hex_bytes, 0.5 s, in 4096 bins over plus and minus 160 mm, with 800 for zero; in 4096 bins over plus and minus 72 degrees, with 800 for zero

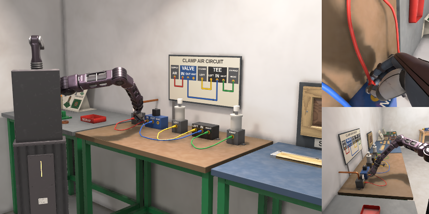R -118 502 2478, 60 74 30, -69 30 65, 4, tips 14 30 104, 21 45 105, 6 49 106, -9 36 48, -18 35 43. Base. Camera 549, 0 16 99, 100 0 0

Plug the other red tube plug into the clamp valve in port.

7AD7F383B800800800FFF80080080080080080080080080080180B7F08008008007FE804800
